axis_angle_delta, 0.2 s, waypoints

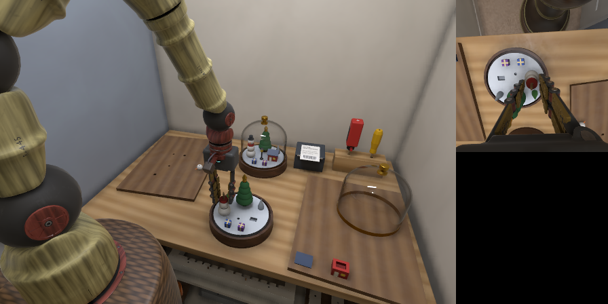R 406 -186 118, 0 0 -100, 7 100 0, 35. Base. Camera -164 -379 668, 81 24 -54, 27 -96 -3

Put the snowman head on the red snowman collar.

position: 0.1 0.0 1.3; rotation: -0.07 0.93 -0.36 0.1
base: 0.0 0.0 0.0
